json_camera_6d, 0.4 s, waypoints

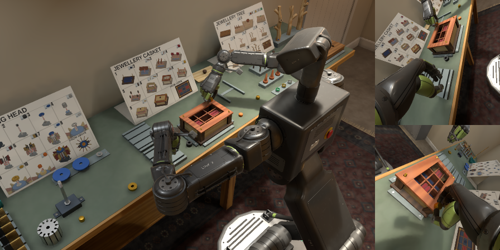R 114 -119 1699, -4 71 70, -60 54 -59, 8, tips 17 30 106, 18 62 108, 6 44 72, -10 40 65, -21 39 58. L -51 97 1391, 2 74 67, -13 66 -74, 13, tips 15 -33 124, 23 -61 125, 6 -61 126, -9 -40 66, -21 -39 59. Base. Camera 1125, -1 -75 -67
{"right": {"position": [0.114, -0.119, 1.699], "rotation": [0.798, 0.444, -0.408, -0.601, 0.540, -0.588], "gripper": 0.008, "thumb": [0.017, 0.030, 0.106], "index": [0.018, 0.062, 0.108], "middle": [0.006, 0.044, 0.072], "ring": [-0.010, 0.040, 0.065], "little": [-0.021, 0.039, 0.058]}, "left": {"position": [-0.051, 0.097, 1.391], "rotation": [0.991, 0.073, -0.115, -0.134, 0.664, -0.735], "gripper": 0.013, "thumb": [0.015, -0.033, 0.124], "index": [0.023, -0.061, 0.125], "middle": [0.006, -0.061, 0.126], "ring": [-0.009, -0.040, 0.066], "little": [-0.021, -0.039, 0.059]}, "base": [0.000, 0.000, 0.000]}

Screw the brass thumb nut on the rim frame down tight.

{"right": {"position": [0.113, -0.120, 1.699], "rotation": [0.215, 0.685, -0.696, -0.976, 0.119, -0.184], "gripper": 0.000, "thumb": [0.018, 0.038, 0.103], "index": [0.020, 0.053, 0.103], "middle": [0.006, 0.043, 0.068], "ring": [-0.010, 0.040, 0.061], "little": [-0.021, 0.040, 0.055]}, "left": {"position": [-0.051, 0.097, 1.391], "rotation": [0.991, 0.073, -0.115, -0.134, 0.664, -0.736], "gripper": 0.013, "thumb": [0.015, -0.032, 0.124], "index": [0.024, -0.062, 0.126], "middle": [0.006, -0.061, 0.126], "ring": [-0.009, -0.040, 0.066], "little": [-0.021, -0.040, 0.059]}, "base": [0.000, 0.000, 0.000]}
